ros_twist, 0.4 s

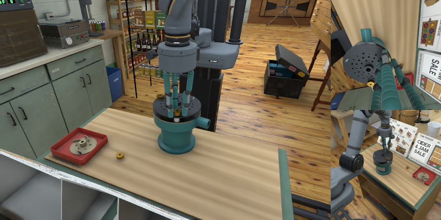R 586 81 1013, 0 0 -100, 85 52 0, 33. Base. Camera 1078 255 1334, -78 -34 -52, -38 92 -2

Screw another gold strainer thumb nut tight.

twist: {linear: {x: 0.000, y: 0.000, z: 0.000}, angular: {x: 0.00, y: 0.00, z: -1.41}}
gripper: {position: 0.017}
cmd_vel: {linear: {x: 0.000, y: 0.000}, angular: {z: 0.000}}
